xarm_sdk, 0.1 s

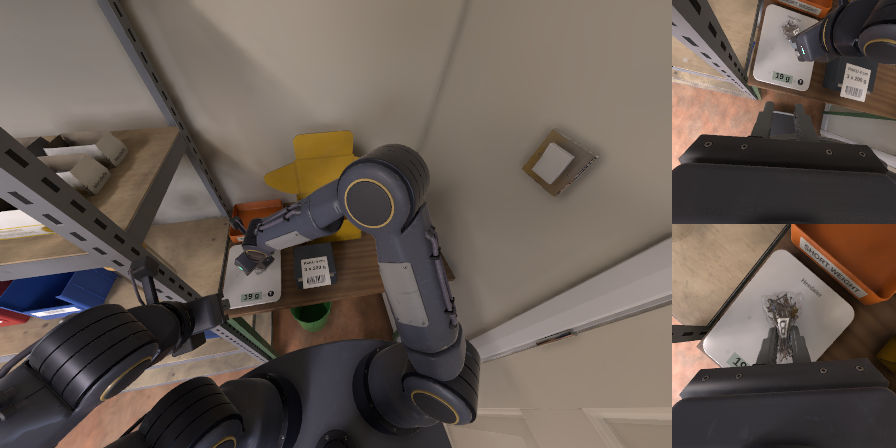R 430 159 932, 32 31 -90, 69 -72 -1, 17. L 241 190 1082, 48 -6 -87, 10 -99 13, 28. Base. Head -11 50. Camera 46 -13 1525, 63 -12 -77, -19 -98 0
right.set_servo_cartesian([429.6, 159.3, 931.8, -179.6, -26.5, 43.6])
right.set_gripper_position(129)
left.set_servo_cartesian([241.0, 189.9, 1081.9, 171.8, -28.2, 9.7])
left.set_gripper_position(214)
base.move(0.0, 0.0, 0.0)
head.move(-11.1, 50.4)

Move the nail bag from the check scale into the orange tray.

right.set_servo_cartesian([469.3, 167.6, 954.3, -179.3, -26.7, 35.5])
right.set_gripper_position(112)
left.set_servo_cartesian([240.7, 189.8, 1082.0, 171.9, -28.2, 9.7])
